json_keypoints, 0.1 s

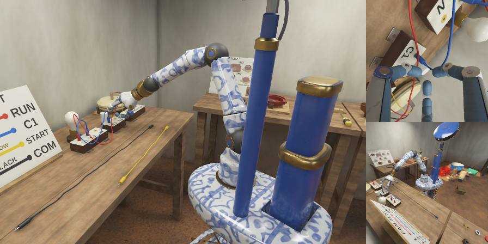R 670 177 101, 65 46 -61, 47 39 79, 23, tips 0 -19 133, 17 10 132, -17 10 132. Base. Camera -370 763 542, 64 -66 -39, -71 -70 3
{"arm": {"points": [592.2, 122.2, 174.0, 659.8, 168.7, 83.9, 679.8, 185.4, 117.7], "thumb": [0.0, -19.2, 132.9], "index": [16.6, 9.9, 132.3], "middle": [-16.7, 9.9, 132.5]}, "base": [0.0, 0.0, 0.000]}

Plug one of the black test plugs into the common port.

{"arm": {"points": [583.9, 113.8, 205.1, 641.0, 150.2, 103.8, 660.5, 174.8, 132.5], "thumb": [0.0, -19.9, 132.7], "index": [16.3, 9.9, 132.3], "middle": [-16.6, 10.2, 132.8]}, "base": [0.1, 0.0, 0.000]}
